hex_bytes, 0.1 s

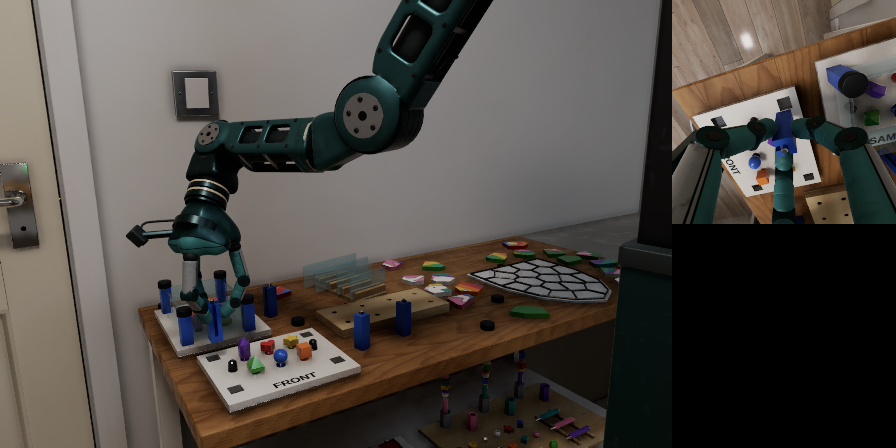R -190 287 723, 1 100 0, 31 -1 95, 17, tips 0 -17 152, 14 8 152, -15 9 152. Base. Camera 381, -1 22 98, 100 3 0

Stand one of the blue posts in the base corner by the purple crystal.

80E7F88497FC8047EBFCB800800800800800800800800800800800800
